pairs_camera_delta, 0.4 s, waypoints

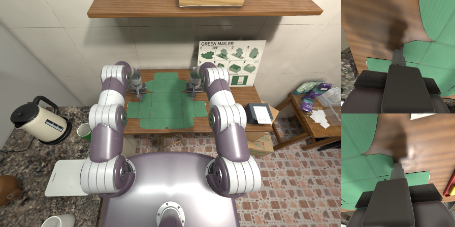R 147 -115 964, 0 50 86, 100 -2 1, 0. L -206 -108 960, 0 50 87, 100 -3 2, 0. Base. Head 0 60. Camera 791, 0 -50 -87

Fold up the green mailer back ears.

R: position x=-4 y=+1 z=+2 rotation rx=-0.2 ry=-0.2 rz=+0.0 | L: position x=+6 y=-2 z=-3 rotation rx=-0.2 ry=+0.6 rz=+0.4 | base forward=+0 left=+1 turn_left=-0.1
